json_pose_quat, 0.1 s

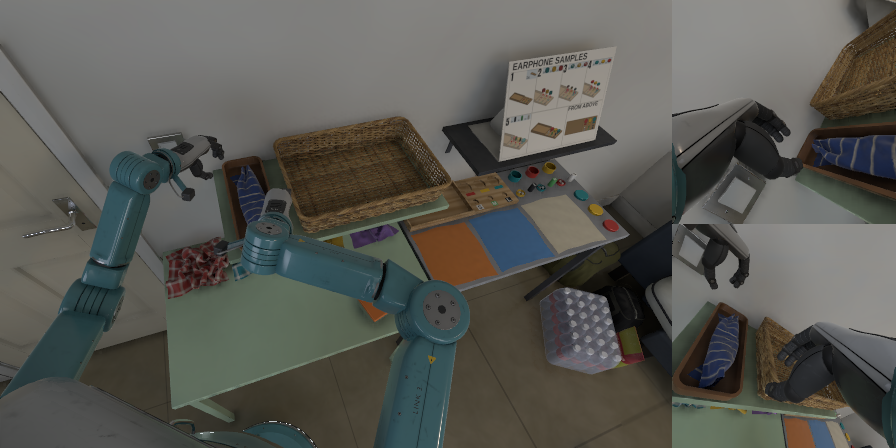R 549 12 490, 34 3 -94, 94 8 34, 40, tips 15 19 124, 21 74 126, 4 75 126. L 684 222 477, 42 -9 -91, -89 19 -43, 39, tips 15 -20 124, 21 -74 125, 4 -74 125. Base. Camera 128 -147 1095, 58 5 -81, 16 -98 6
{"right": {"position": [0.549, 0.012, 0.490], "rotation": [0.117, 0.666, 0.725, 0.129], "gripper": 0.040, "thumb": [0.015, 0.019, 0.124], "index": [0.021, 0.074, 0.126], "middle": [0.004, 0.075, 0.126]}, "left": {"position": [0.684, 0.222, 0.477], "rotation": [0.137, -0.614, 0.759, -0.170], "gripper": 0.039, "thumb": [0.015, -0.020, 0.124], "index": [0.021, -0.074, 0.125], "middle": [0.004, -0.074, 0.125]}, "base": [0.000, 0.000, 0.000]}

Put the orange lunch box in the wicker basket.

{"right": {"position": [0.549, 0.011, 0.490], "rotation": [0.117, 0.666, 0.725, 0.130], "thumb": [0.015, 0.020, 0.124], "middle": [0.004, 0.074, 0.126]}, "left": {"rotation": [0.137, -0.614, 0.759, -0.169]}, "base": [0.013, -0.045, 0.071]}
